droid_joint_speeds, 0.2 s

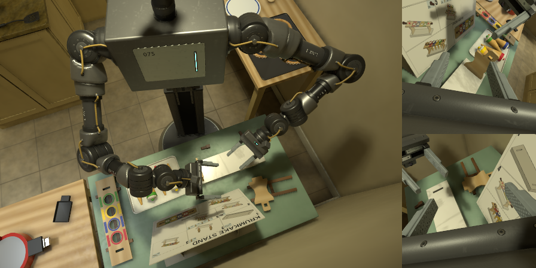R joints 47 14 -55 98 -56 -14 -127, 472 115 240, 3 86 -50, 100 -4 0, 110. L joints 24 71 -66 132 -5 -10 -112, 393 203 217, 48 -76 -44, -73 -62 27, 62. Torso joints 925. Base. Camera 642 73 1149, -37 0 -93, 8 100 -3

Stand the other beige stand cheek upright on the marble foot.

[0.00, -0.01, 0.00, -0.01, 0.00, -0.01, 0.00, 0.00, 0.43, 0.07, 0.08, -0.03, -0.71, -0.37, 0.96, 0.44, 0.000, 0.000, 0.000, 0.00]
